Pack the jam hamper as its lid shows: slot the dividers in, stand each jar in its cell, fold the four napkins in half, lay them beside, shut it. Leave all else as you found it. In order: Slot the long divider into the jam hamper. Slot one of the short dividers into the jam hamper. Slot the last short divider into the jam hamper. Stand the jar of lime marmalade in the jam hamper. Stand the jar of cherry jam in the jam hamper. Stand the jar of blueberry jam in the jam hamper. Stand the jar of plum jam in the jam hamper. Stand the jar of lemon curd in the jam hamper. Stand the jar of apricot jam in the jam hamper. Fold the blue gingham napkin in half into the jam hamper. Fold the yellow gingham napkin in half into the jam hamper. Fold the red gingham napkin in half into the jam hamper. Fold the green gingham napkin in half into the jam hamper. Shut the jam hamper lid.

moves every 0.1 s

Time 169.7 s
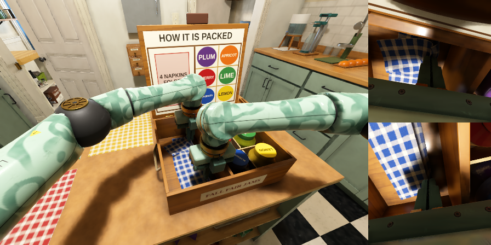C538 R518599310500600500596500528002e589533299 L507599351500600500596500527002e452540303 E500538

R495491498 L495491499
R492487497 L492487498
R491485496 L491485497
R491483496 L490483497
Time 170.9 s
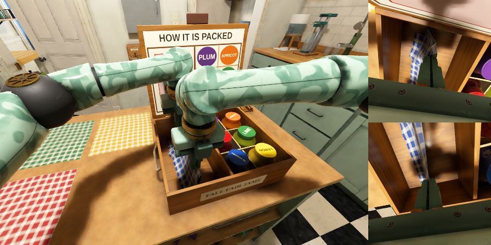C538 R507581307500600500596500528002e579519299 L496581348500600501596500527002e439528303 E500538

R489484496 L488484496
R488485495 L487485496
R487486495 L487486495
R486487495 L486487495
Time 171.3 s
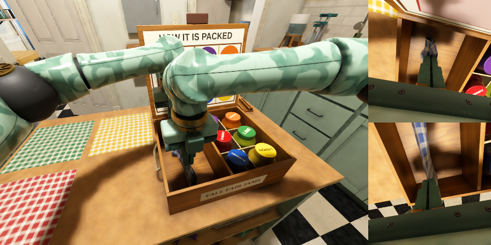C538 R502574306500600500596500528002e574514299 L491575347500600501596500527002e433524302 E500538

R486488495 L485487496
R486489495 L486489496
R488490496 L487490496
R490492496e492498500 L490492496
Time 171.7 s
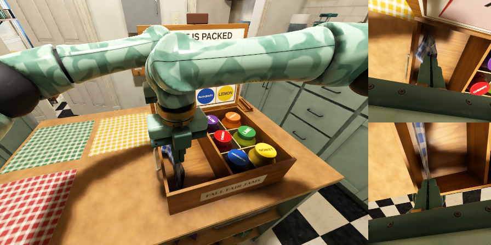C538 R496570304500600500596499528002e568510298 L486570345500600501596500527002e428521301 E500538

R493494497 L493494497
R496497498 L496497498
L498498499
hold
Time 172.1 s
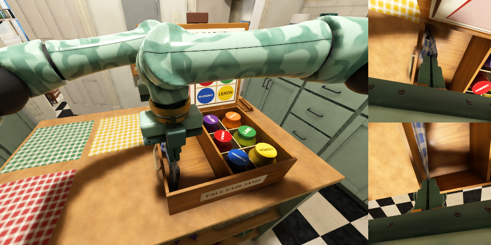C538 R494568303500600500596500528002e566510298 L483568344500600500596500527002e426520300 E500538

hold
hold
R500500499
hold
